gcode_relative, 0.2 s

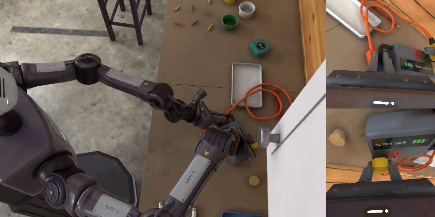R 624 -448 996, 54 -17 -82, 29 96 0, 35. L 636 -294 957, 71 -42 -57, -27 -91 33, 12. Camera 217 -558 2073, 22 35 -91, 78 -62 -5

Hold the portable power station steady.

T1 G91 G1 X-0.5 Y0.1 Z-8.3 A0.0 B0.0 C0.0 S0.0
T2 G91 G1 X0.0 Y0.1 Z0.0 A0.0 B0.0 C0.0 S0.0
